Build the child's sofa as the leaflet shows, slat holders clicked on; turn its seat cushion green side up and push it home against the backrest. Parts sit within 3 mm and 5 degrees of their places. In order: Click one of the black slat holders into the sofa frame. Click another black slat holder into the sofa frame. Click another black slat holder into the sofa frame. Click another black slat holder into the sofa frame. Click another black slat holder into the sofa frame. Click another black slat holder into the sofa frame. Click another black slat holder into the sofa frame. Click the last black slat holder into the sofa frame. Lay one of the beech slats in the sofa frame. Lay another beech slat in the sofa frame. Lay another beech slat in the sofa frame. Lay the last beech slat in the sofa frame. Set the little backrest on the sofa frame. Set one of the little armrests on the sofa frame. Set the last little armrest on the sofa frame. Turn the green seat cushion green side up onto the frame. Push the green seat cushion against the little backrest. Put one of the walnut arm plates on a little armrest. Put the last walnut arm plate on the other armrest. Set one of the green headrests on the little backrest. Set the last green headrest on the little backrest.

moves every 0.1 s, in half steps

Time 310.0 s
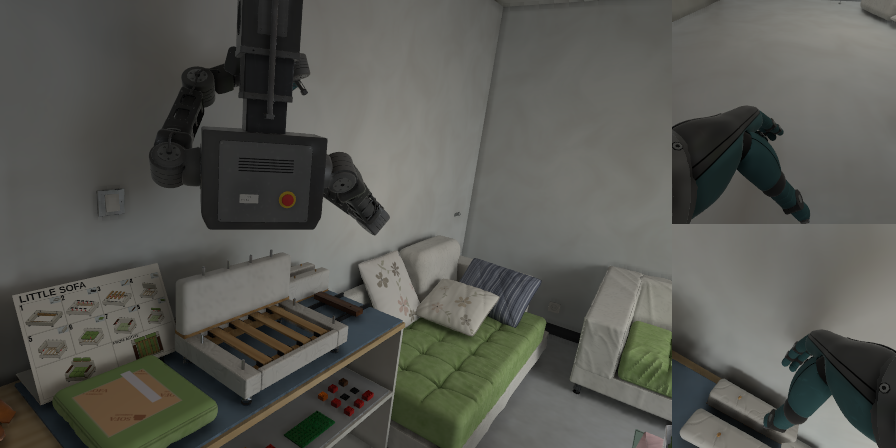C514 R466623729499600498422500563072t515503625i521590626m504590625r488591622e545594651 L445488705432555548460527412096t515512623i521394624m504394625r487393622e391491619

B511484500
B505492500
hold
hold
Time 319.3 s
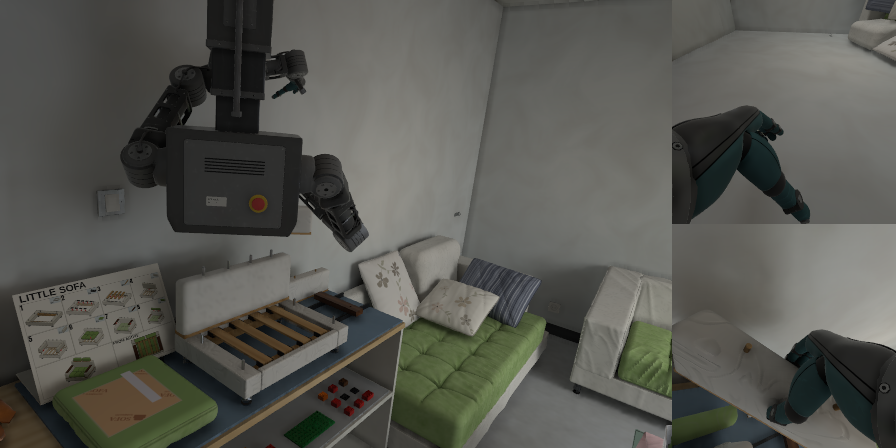C514 R449601676500600500481500598053t515512624i520579625m504580626r488580622e522603617 L451488683441555559446527420096t515512623i521394624m504394625r487393622e384491607

B453550451
B449551448
B445551446
B441550445
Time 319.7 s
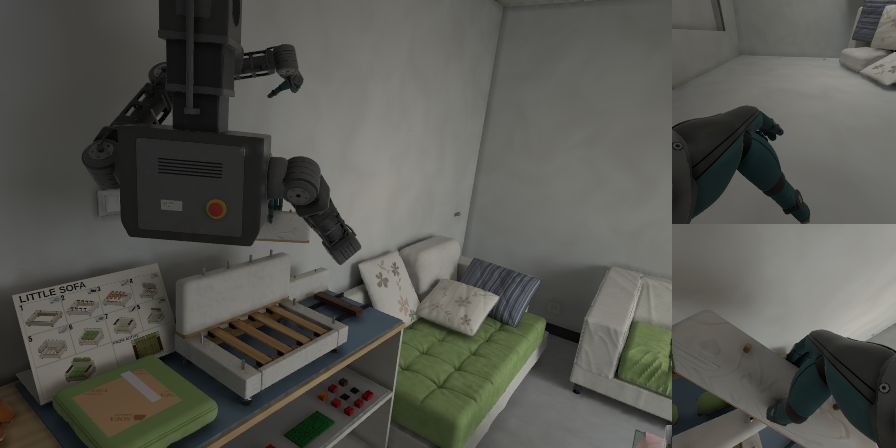C514 R449601650500600500496500600053t515512624i520579625m504580626r488580622e513603582 L452488657450555567435527429096t515512623i521394624m504394625r487393622e375491592

B439548444
B437546444
B436543445
B435540446
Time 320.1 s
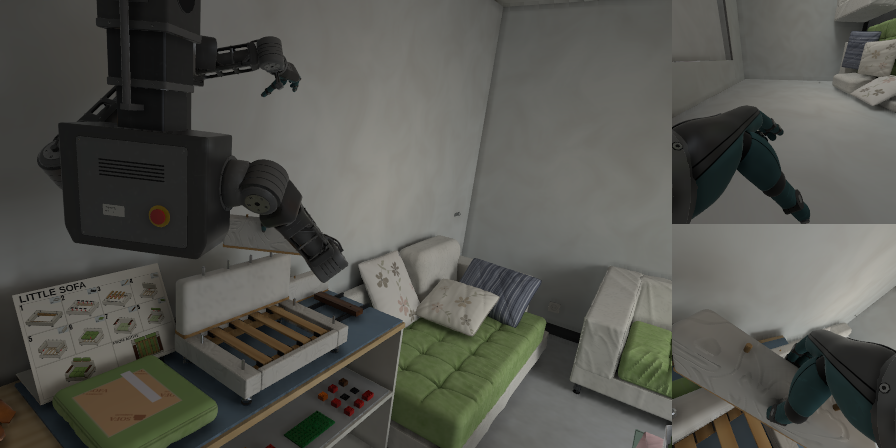C514 R449601619500600500511500599053t515512624i520579625m504580626r488580622e501603542 L453488625461555574425527440096t515512623i521394624m504394625r487393622e366491573

B436536447
B438532449
B441527452
B444523456
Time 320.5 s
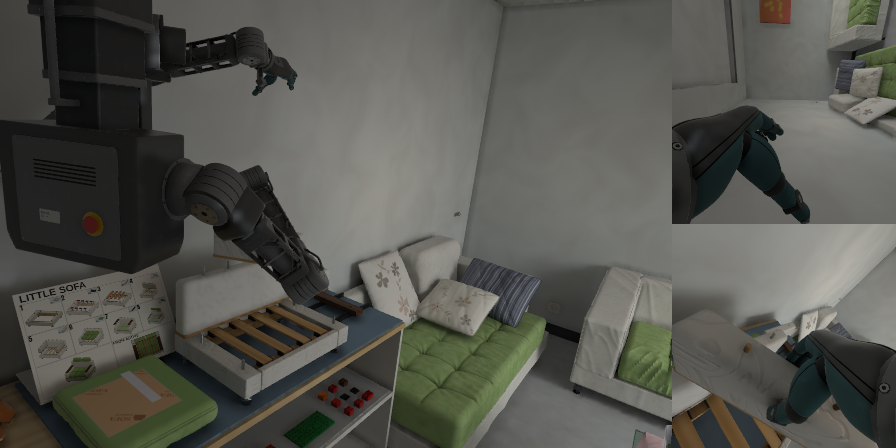C514 R447601588500600500525500597053t515512624i520579625m504580626r488580622e488603504 L452488594472555579417527451096t515512623i521394624m504394625r487393622e359491554

Rt499524496i501488499m501491498r499497500 B448520459
B453517463
B459513468
B465510473
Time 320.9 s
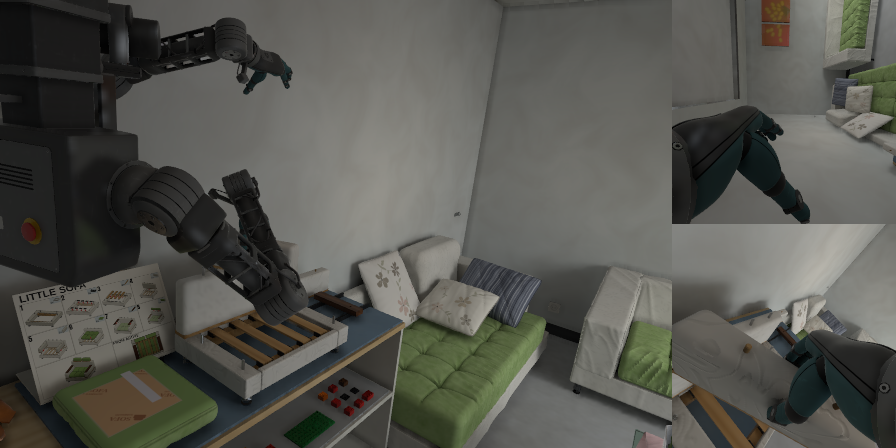C514 R446601564500600500535500594053t514512624i521579626m504580626r487580622e478603476 L451488569480555581412527460096t515512623i521394624m504394625r487393622e355491540

B472508477
B478506482
B485503488
Rt500523496 B492501494
